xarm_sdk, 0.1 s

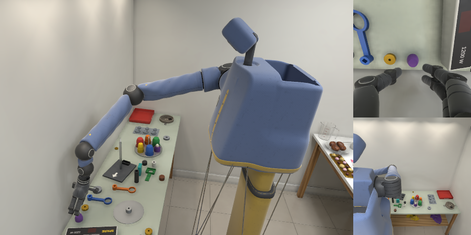R 855 185 869, 21 3 -98, 10 99 5, 49, tips 0 -36 177, 15 35 178, -15 35 178. Base. Camera 407 1218 1979, -3 -89 -46, -100 -1 8
arm.set_servo_cartesian([855.1, 184.5, 868.9, 176.8, 12.1, 173.8])
arm.set_gripper_position(273)
arm.move_thumb(0.0, -36.5, 176.6)
arm.move_index(15.2, 34.6, 178.2)
arm.move_middle(-15.2, 35.4, 177.6)
base.move(0.0, 0.0, 0.0)

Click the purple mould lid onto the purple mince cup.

arm.set_servo_cartesian([854.4, 184.8, 863.7, 176.7, 12.1, 175.8])
arm.move_thumb(0.0, -35.6, 176.4)
arm.move_index(15.2, 34.0, 178.2)
arm.move_middle(-15.2, 35.5, 177.5)
base.move(0.0, -0.1, 0.0)
